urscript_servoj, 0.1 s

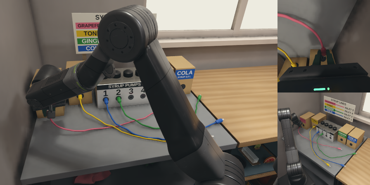R joints -67 43 77 -24 37 58, 418 558 66, 39 28 -88, -46 89 8, 17. Torso joints 337. Camera -271 242 575, 86 -5 -51, -3 -100 5
servoj([-1.1742, 0.7579, 1.3376, -0.4223, 0.6515, 1.0048])
rq_move(216)
set_torso([0.337])

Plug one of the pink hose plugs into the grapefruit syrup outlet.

servoj([-1.1851, 0.7771, 1.3242, -0.4826, 0.6772, 1.2103])
rq_move(254)
